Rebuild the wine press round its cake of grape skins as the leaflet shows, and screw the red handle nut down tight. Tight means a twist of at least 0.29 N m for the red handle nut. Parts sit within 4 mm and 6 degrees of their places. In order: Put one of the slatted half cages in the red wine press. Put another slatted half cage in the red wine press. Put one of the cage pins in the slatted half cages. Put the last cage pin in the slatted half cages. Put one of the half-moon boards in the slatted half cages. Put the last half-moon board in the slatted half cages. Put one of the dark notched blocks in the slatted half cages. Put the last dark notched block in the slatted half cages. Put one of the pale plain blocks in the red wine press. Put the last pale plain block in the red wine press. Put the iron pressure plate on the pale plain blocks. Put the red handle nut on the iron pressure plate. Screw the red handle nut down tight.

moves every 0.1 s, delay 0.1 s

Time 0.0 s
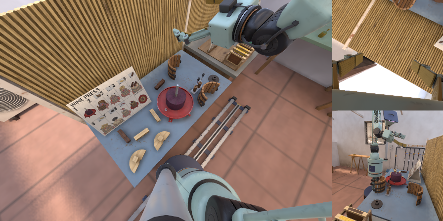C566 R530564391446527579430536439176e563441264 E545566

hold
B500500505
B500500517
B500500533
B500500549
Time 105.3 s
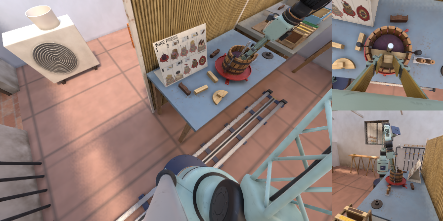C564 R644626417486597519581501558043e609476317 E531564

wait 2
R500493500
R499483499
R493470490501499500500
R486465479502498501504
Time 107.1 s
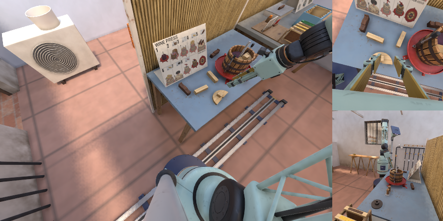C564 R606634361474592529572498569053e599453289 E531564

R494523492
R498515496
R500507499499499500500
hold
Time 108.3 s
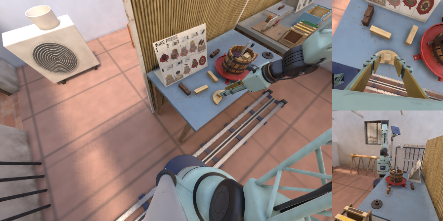C564 R603649359472592528571500571053e605462301 E531564

R496521504
R497515502
R499509501
R500504500
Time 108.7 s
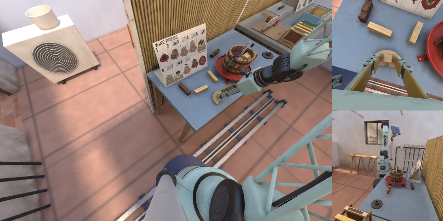C564 R602657360472592528571500571053e607467307 E531564

hold
hold
R500501501499500500468
hold
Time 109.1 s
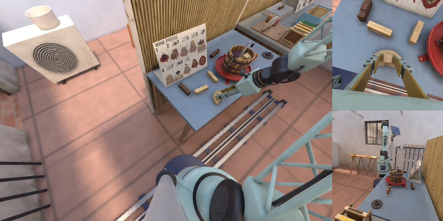C564 R602658360472592528571500571053e607467307 E531564

hold
hold
R500500500
hold
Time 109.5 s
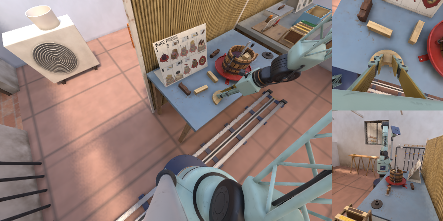C564 R602658360472592527571500571032e607467307 E531564

hold
hold
R500492500
R500482501
R502466505
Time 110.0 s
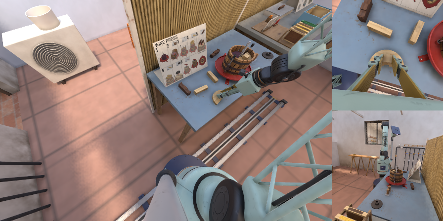C564 R601656360472592527571500570032e606465304 E531564

R504454511500501500500
R507445518
R510445525500501500500
R513447531500501501500
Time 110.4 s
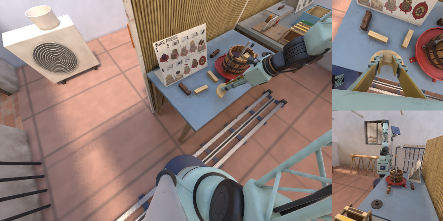C564 R604635366473592528572500569032e597454291 E531564

R514448535501502501500
R515451538501502501500
R516453541501502500500
R517455544502503500500
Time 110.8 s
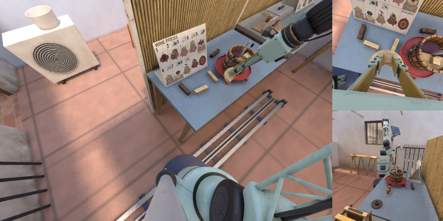C564 R610613381474593527574501568032e593450286 E531564

R518458546502503500500
R519462548502503501500
R520465551502503501500
R521471553503503500500
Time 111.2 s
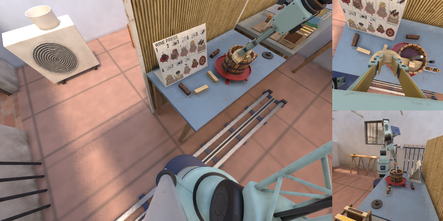C564 R618596400475593528576501564032e594453291 E531564

R521477556503504500500
R521492558503504500500
R521509555503503500500
R516531543503503500500
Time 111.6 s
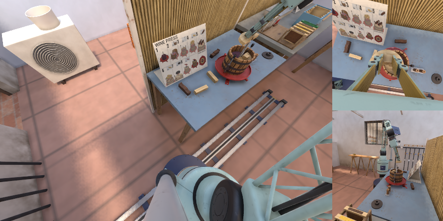C564 R628588423476593528579502561032e600463306 E531564

R511545528
R505545514
R501537505
R500525500
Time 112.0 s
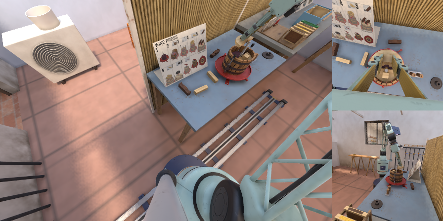C564 R632605433476592530580501560032e605472315 E531564

R500517500501501500500
R500508499
hold
hold
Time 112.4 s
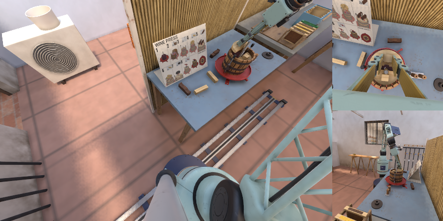C564 R632611433477592532581500559032e605473316 E531564

hold
hold
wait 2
R502502497
R505503493
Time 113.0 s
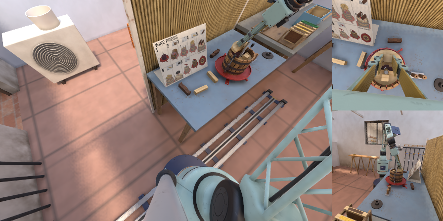C564 R632611433477592531581500559032e606473316 E531564

R505505493
R503506496500499500500
R501509498
R500511499499500499500
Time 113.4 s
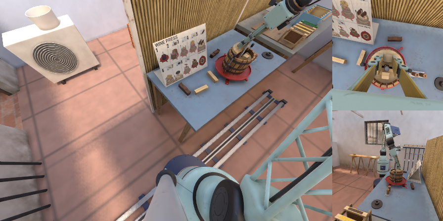C564 R634614431476592532580500559032e607474316 E531564

R500514500
R500517500
R500518500
R500516500
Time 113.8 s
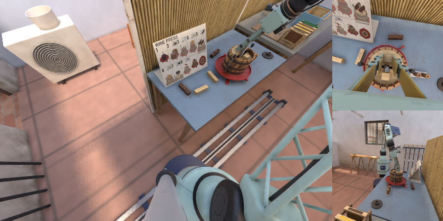C564 R634619431477592531581500559032e607476318 E531564

R500513500
R500508500
R500503500
hold
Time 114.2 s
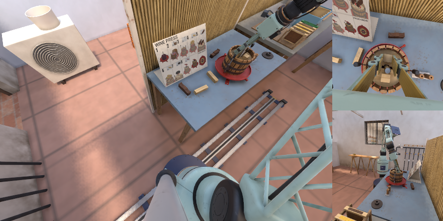C564 R634625431477592531581500559032e609478320 E531564

hold
R500501500500500500511
hold
hold
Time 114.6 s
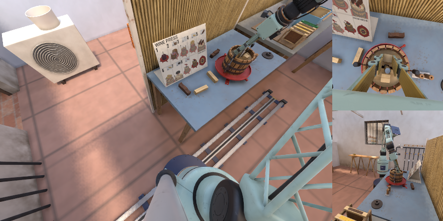C564 R634625431477592531581500559042e609478320 E531564

hold
hold
hold
R499493500
R499483501500500500512
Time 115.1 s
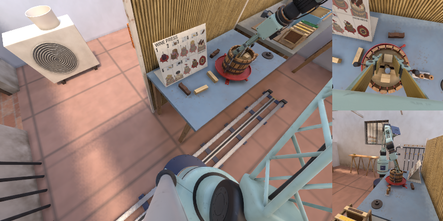C564 R634625431477592531581500559043e608478319 E531564

R496470508498499499500
R492465519496498497540
R485477535492497495500
R480493547490496493540
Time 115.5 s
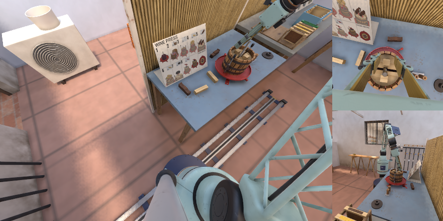C564 R630612439480595526579500561069e603478323 E531564

R477513553489495491540
R478521550491495491540
R480528547493496492533
R483533542494497492500
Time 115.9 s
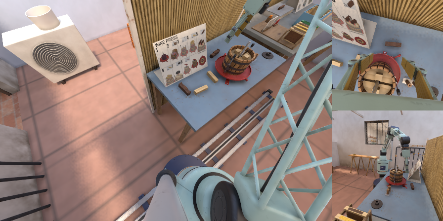C564 R621619459490599509575502567126e596499344 E531564

R484537538495497493500
R485541534496498494500
R489541526497498495500
R493537517499498496500
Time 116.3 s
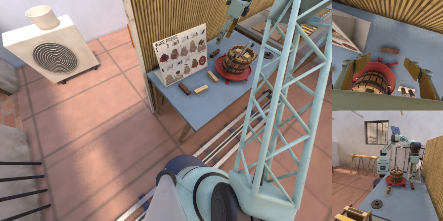C564 R615634473498600500572502569130e590525361 E531564

R497527509
R499518504501500499500
R500509502
hold
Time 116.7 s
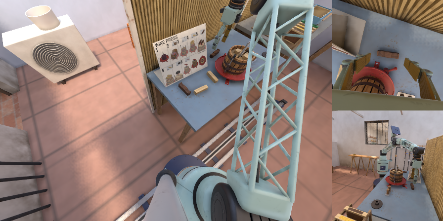C564 R614643476500600499572501570130e589532364 E531564

hold
hold
hold
R500506500
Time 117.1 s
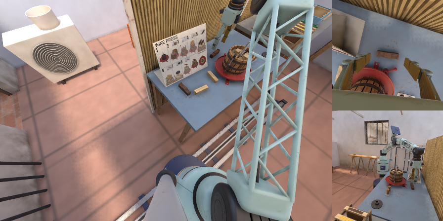C564 R614643476500600500572501570130e589531364 E531564

R500513500
R500520500501500499500
R500523500
R499522500
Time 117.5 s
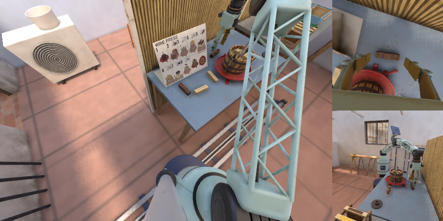C564 R614650476500600500572500570130e589533365 E531564

R500522500
R500516500
R500510500
R500505500
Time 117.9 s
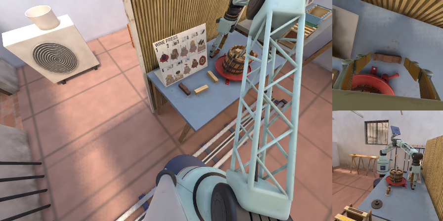C564 R614658476500600500572500570130e589536366 E531564

hold
hold
R500500500500500500468
hold
R500500500
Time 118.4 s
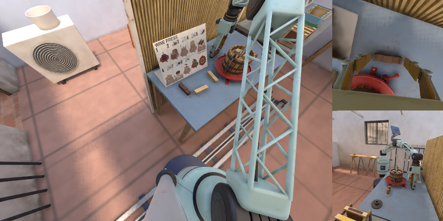C564 R614658476500600500572499570126e589536366 E531564

hold
hold
hold
hold
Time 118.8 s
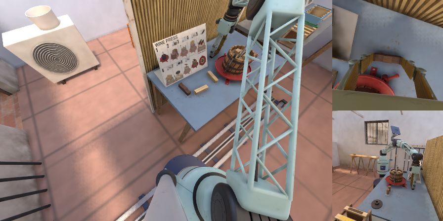C564 R614658476500600500572499570109e589536366 E531564

hold
R500492500
R500481500500501500500
R501465498500503500500
R503453495500505500500
